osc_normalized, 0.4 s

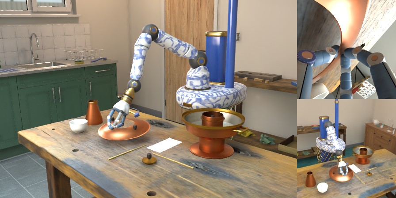R 634 -159 841, 62 -8 -78, 77 -9 63, 2, tips 0 -18 146, 5 1 144, -4 1 144. Base. Camera 1640 963 1363, -73 -63 -24, -65 76 -2

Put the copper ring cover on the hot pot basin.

[-0.112, 0.327, 0.453, 0.008, -0.035, 0.002, 0.56, 0.000, 0.000, 0.000, 0.000, 0.000, 0.000, -0.005, -0.001, 0.007, 0.000, 0.000, 0.000]
